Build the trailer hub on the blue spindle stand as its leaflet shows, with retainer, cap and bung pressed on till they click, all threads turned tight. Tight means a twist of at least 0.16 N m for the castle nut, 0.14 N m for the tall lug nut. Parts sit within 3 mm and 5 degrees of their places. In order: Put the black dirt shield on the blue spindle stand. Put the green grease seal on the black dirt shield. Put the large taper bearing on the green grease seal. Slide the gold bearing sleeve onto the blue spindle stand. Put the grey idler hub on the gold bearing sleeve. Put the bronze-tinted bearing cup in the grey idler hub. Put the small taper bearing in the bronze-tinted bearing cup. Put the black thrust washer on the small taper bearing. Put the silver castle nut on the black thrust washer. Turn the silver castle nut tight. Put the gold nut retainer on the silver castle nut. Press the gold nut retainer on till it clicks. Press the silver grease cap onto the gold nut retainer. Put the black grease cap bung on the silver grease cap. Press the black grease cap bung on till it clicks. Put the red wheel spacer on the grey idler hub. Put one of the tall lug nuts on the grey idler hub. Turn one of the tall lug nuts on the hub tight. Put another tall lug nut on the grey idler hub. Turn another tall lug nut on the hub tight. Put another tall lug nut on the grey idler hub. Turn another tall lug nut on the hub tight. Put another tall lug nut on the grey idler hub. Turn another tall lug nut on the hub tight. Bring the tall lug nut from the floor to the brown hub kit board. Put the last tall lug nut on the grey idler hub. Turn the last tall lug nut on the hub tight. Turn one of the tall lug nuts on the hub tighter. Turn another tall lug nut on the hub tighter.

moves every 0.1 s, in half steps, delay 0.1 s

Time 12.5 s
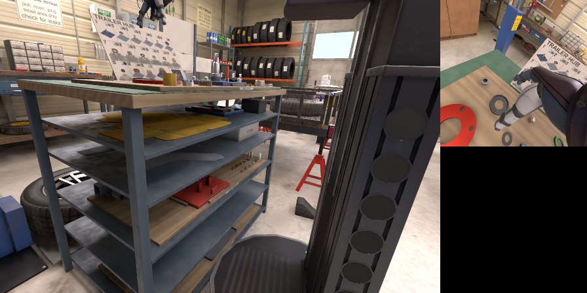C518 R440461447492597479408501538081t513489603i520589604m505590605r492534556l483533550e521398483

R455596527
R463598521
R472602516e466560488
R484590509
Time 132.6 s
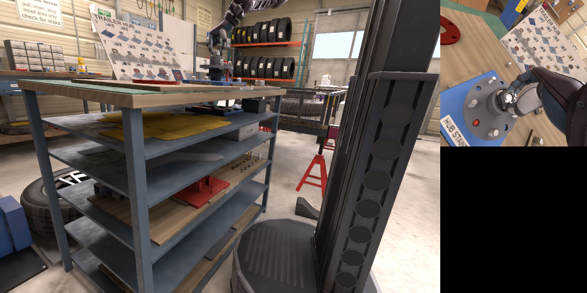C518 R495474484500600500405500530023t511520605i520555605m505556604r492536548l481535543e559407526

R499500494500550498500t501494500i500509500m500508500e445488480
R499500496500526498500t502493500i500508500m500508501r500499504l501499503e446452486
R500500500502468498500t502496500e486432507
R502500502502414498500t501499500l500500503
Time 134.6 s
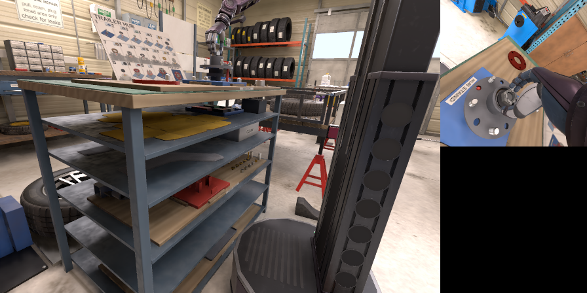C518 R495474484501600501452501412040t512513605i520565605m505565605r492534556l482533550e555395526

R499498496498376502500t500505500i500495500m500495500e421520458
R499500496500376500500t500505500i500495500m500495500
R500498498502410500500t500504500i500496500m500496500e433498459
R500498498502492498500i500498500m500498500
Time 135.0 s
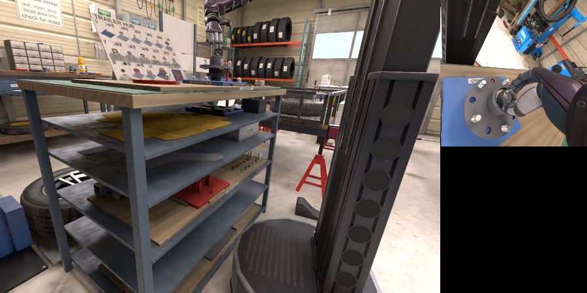C518 R495474483500600499528499404028t513519605i520559605m505559605r492534556l482533550e542400519

R502500500502572498500t501508498i499496499m500496499r500500498l500500499e547484531
R506500501502614500500t501513496i499493498m500494497l500500498
R504500501502624500500t502516495i499492497m500493497r500500497e579478544
R502498498502622500500t503513497i499492498m500495498l501500498
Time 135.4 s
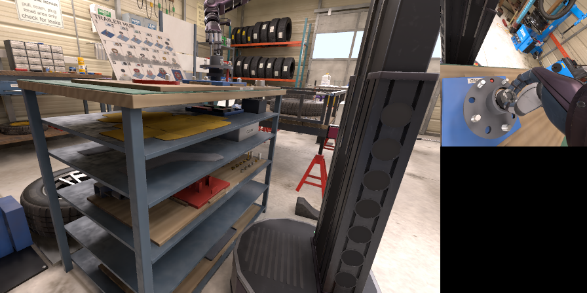C518 R495474483500600500507500400021t511523604i520557605m505555605r492534554l482533549e546398521

R501498496500612500500t505513497i499490498m500494498r500500498l501500498e540452521
R501498494500580502500t505514496m499494498r500500498
R501498494500550502500t505513496i499492498m499495499r500500498l500500498
R501498494500532502500t504510498i499494499m500498500r500500498l500500498
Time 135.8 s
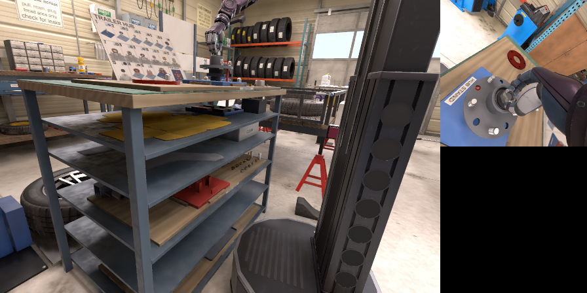C518 R495474484501600501440501420020t511523604i520556605m505554604r492534552l483533546e554391526

R501498494500528502500t504507498i499496499m501500500r500500498
R503498495500526500500t504505499i499497499m500502500r499501498l500501499e489470494
R504498493500524500500t504504499i499498499e504496501
R504500493498526500500t504504500m500501501r499501500l500501500e528526514
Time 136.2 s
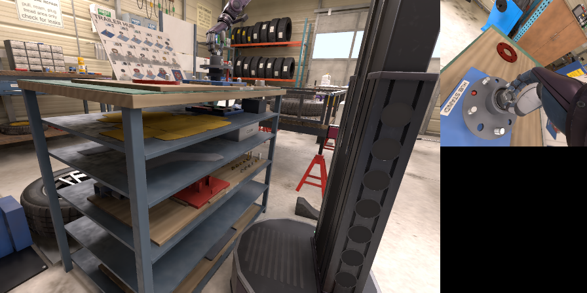C518 R495474484500600500426501433021t511521604i520556605m505554604r492534549l483533545e551383524

R504498493500526500500t504507499m500499500r500501501l500501501
R501498494500532500500t505512497i500496499m500496499
R501500494502554500500t505513497i499495499r500501499l500501499
R501498494502582500500t504511497
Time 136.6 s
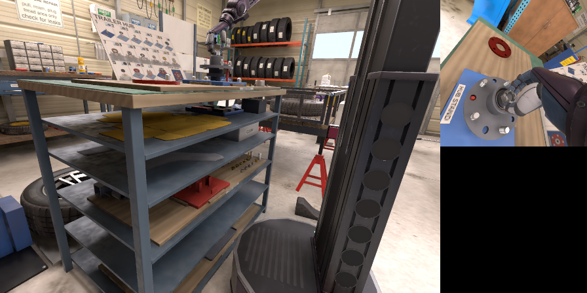C518 R495474484501600500414501450022t512521604i520556605m505555605r492535550l482534545e559393528

R501496496502606502500t504510498m500497499r500501498
R499496496501618504500t504509498i500496499l500500499e488558489
R497496495501606504500t502504499i500498499m500499499
R497496493501580504500t499500500i499500500m500501500r500499501l500500501
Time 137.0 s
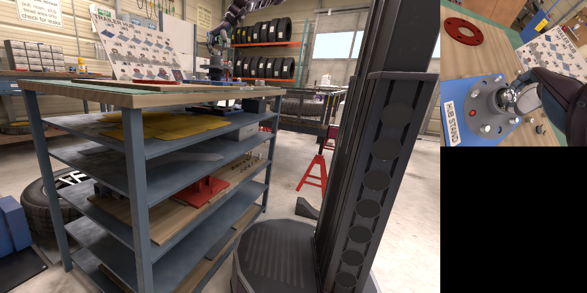C518 R496474484502600500400502504022t513521604i520556605m505555605r492536548l482535544e562403527

R497496493500558502500t499498500i500502500m500503500l500500501
R499498494500550502500t500497500i500505500m500505500r500500501e465514482
R498498491500548500500t502493500i500508500m500509500r500500502l500500501e445484480
R497498495502540500500t502493500i500507500r500498503l500500502e435454480
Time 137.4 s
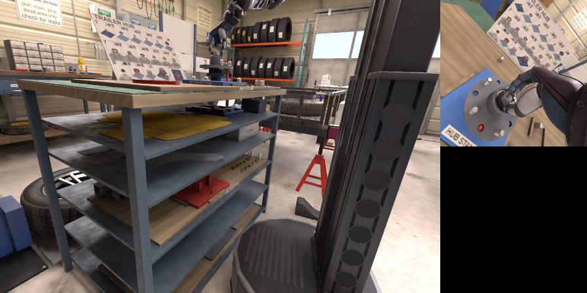C518 R495474483501600499412501548028t510518604i520558605m505558605r492535549l481535544e555408524

Rt501496500r500498503l501498504
R500498500502508500500r500500502l500499503
Rt500501500r500500502
Rl500500501
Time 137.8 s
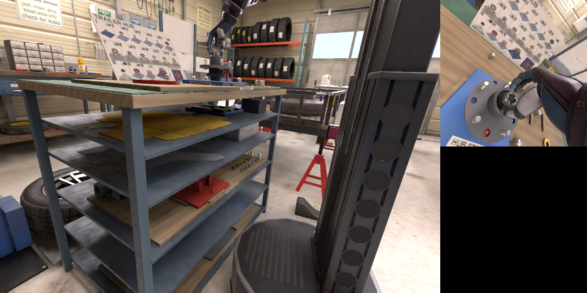C518 R495474483500600500422500563040t512512604i520565605m505565605r492534552l482533548e547403521

R500500498r500500502
Rr500500502l501499502
R500500498500476500500l501500501
R500500498500434500500e545476526
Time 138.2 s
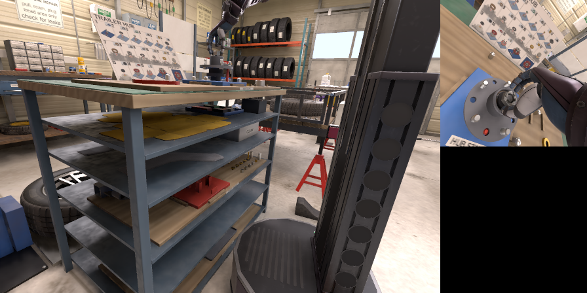C518 R495474483500600500422500563040t512513604i520565605m505565605r492534554l482533549e547403521

R502500498500396502500l500500501
R504498499500378502500
R504498499500378500500e558466525
R501498496498384500500
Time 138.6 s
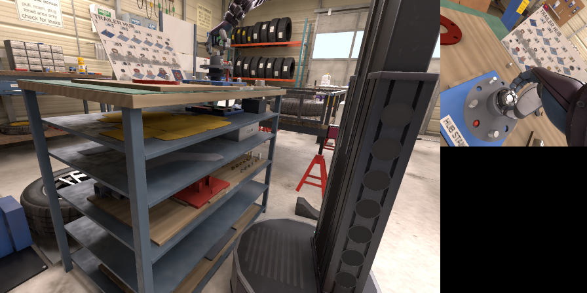C518 R495474483501600501400501503039t512513604i520565605m505565605r492534555l482533550e559396527

R499498496498398500500
R497496497498428502500e462434486
R496496499500454502500e465450484
R498498500500470502500e476470489
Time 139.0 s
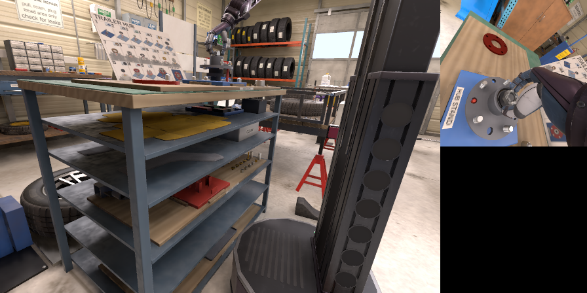C518 R496474483501600500414501449039t512513604i520565605m505565605r492534555l482533550e555387526

R500498502500472500500e485484493
R500498500500474500500
R499498496500474500500
R501498494500472500500
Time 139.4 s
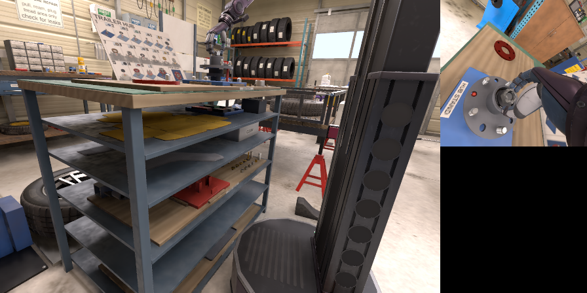C518 R495474484500600500425500434039t512513604i520565605m505565605r492534555l482533550e552385525

R503500497500472500500
R502500498500470500500
R500500498500444500500
R500500498500412500500t500504500i500497500m500497500
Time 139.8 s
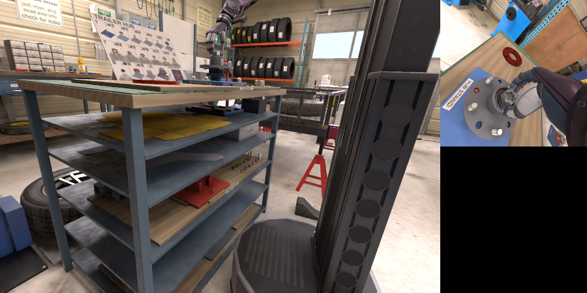C518 R495474484500600500438500421039t512513604i520565605m505565605r492534555l482533550e556392526

R501498496500386500500t500505500i500496500m500496500
R499498496500378502500t500505500i500496500e430526464
R499498496500376500500t500504500i500496500m500496500
R499500496500382500500t500504500i500496500m500496500e411504446
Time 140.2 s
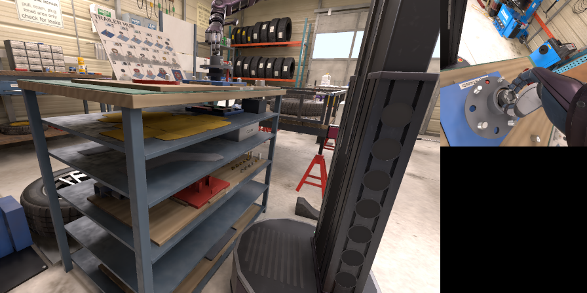C518 R495474484500600500498500400032t512517604i520562605m505562605r492534555l482533550e549400523

R500500498502448498500t500504500i500496500m500496500
R502500498502534500500t500502500i501500500m501500500l500500499
R504500501502600500500t501507498i500497499m500498499r500500499e566486543
R506500501502620500500t501514496i499494498m500495498r500500497l501500498
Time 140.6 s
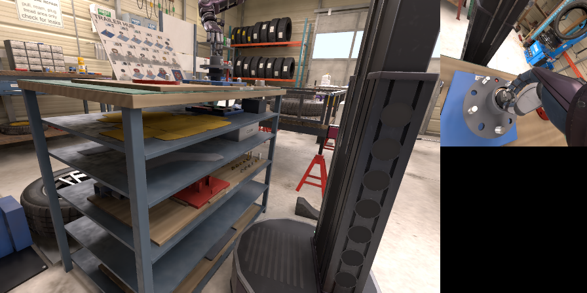C518 R495474483500600500526500403025t512521605i520558605m505558605r492534555l482533550e545400521

R502498500500624500500t502517495i499492498m500493498l501500498
R501498496502622500500l501500498e559462529
R501498496500596502500t504515496i499491498m500494498r500500498l500500498
R501496494498564502500r500500498l500500498
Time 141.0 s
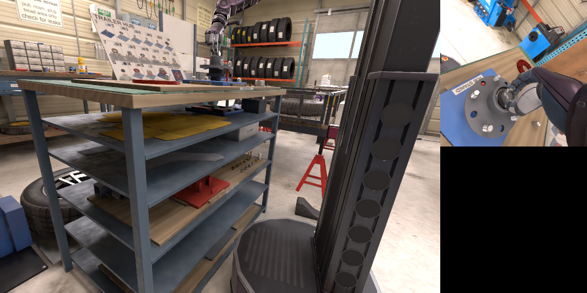C518 R495474484501600501458501409020t511524604i520558605m505556604r492534553l483533548e554396526

R501498494498540502500r500500498l500500498
R499498494500530500500r500500498l500500498
R501498494502528500500e470448485
R501498494500526500500t504515496m500496499r500501498l500501498e480464489
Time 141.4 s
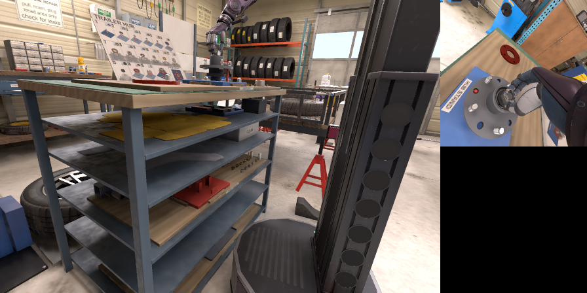C518 R495474484500600500430500428020t511523604i520557605m505555604r492534550l482533545e555389526

R502498492498526500500t504514496i499493499
R502498492498526500500t505514496m500497499
R501498494500530502500t505513497i499495499r499501499l500501499
R502498492502550500500t506511498i499496499m500499500
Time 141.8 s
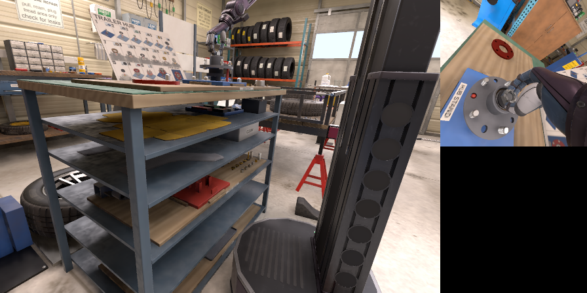C518 R495474484501600499419500441021t510522604i520556605m505555604r492534548l482534544e555387526

R501498494502576500500t505509498i499497499
R501498494502600500500t505508498m500499500r500501499
R499498496502616502500i499497499m500499500e494560490
R497498493501610504500t503504500i500498500m500499500
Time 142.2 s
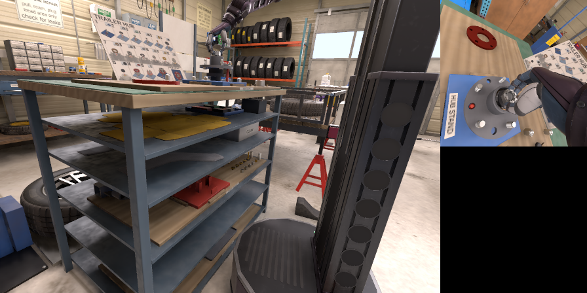C518 R496474484502600500402502481022t511522604i520557605m505555604r491535547l482535543e563401528

R497496493501586504500t499500500i500499500m500499500r500499500
R497496493502562502500t499498500i500502500m500502500
R497498495500550502500t500497500i500504500m500504500e468516485
R497500493500548502500t502493500i500508500m500509500r500500501l500500501e457502482
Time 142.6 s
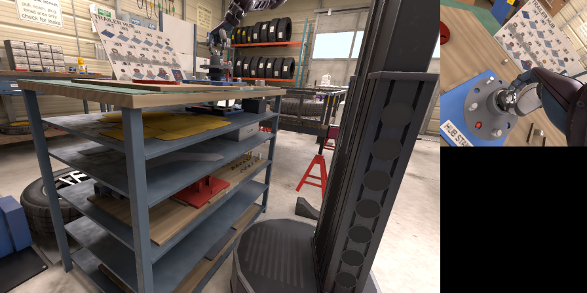C518 R495474484500600500408500539025t509520604i520557605m505556605r492535547l482535543e557408525

R499500496500532500500t503493500r500499503l500499503e442456483
R498498498502478500500t503495500e479436504
R500498502502422500500t501499500r500499505l501499504
R504500501500386498500m500501500r500500504l500500503e563454532
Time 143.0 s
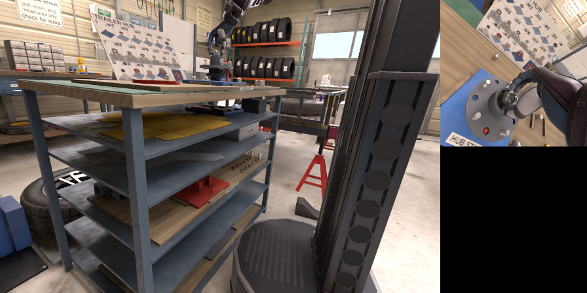C518 R495474483500600500415500553040t512512604i520565605m505565605r492534550l481534545e550403523

R506498501500376500500t500501500r500500503
R503498497500376500500r500500502l500500501
R499498494498384502500r500500502l500500501
R495496495498412502500e459428483
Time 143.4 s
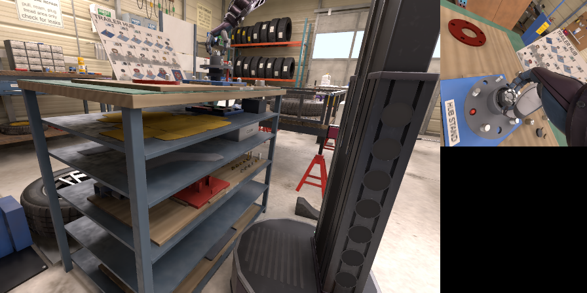C518 R496475484501600500402501481040t512513604i520565605m505565605r492534554l481534548e558394527

R496494499500446502500e463446482
R498496500500468502500l501499501
R502498500502474500500e493492496
R500498498500474500500
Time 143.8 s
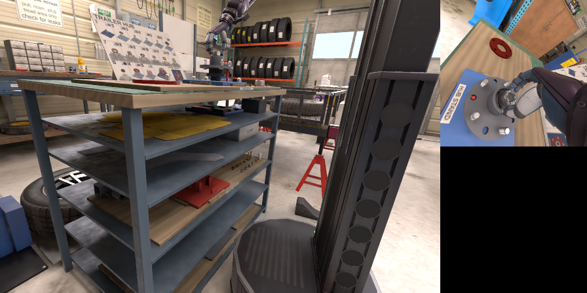C518 R495474483500600500419500441040t512513604i520565605m505565605r492534555l482534549e552383524

R501500496500472500500
R501500494500472500500
R501500496500472500500
R500498498500470500500
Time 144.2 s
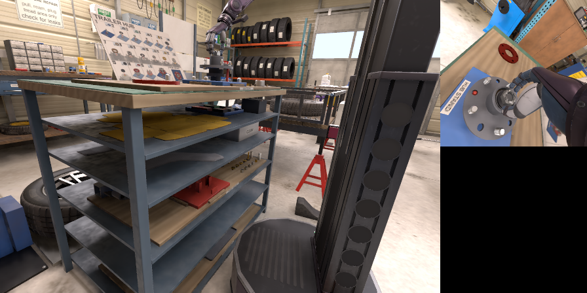C518 R495474483500600500431500428040t512513604i520565605m505565605r492534555l482533550e554388526

R500500498500446500500
R500500498500414500500t500503500i500498500m500498500
R501500496500388500500t500505500i500495500m500496500e456538478
R499498496498378502500t500505500m500496500
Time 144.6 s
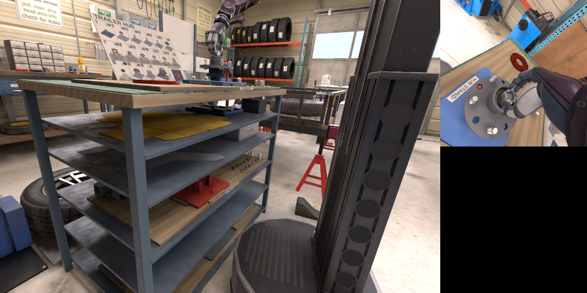C518 R495474484501600501458501409039t512514604i520565605m505565605r492534555l482533550e555396526

R499498496500376500500t500505500i500495500m500496500e416516453
R501498496500378500500t500504500i500496500m500496500e413508447
R501498496502408500500t500504500i500496500m500496500
R500500498502450500500i500499500m500499500
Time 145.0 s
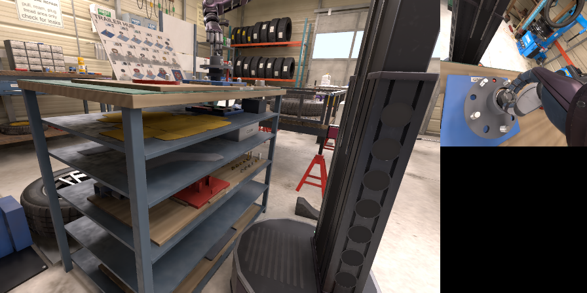C518 R495474483500600499535499406027t513519605i520559605m505560605r492534555l482533550e541400518

R502500500t501509498i500496499m500497499r500500499l500500499
Rt501515496i499493498m500494498r500500497l500500498
Rt501516495i499491498m500493498
R502500498502514498500t502516495i499490497m500492497l501500498
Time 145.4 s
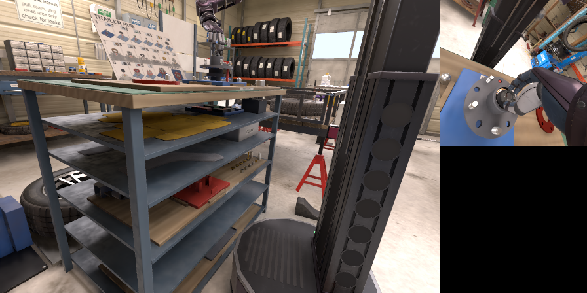C518 R495474483499600499555500416022t512523604i520558605m505557605r492534554l482533549e536400515

R502500498502554498500m500492498r500500498l501501498e532492523
R502500498500594500500i499489498m500493498r500500498
R504498501500618502500t504515496i498491498m500495499r500500498l500500498e583482553
R504498499500624502500t504513496i498492498m500496498r500500498l500500498
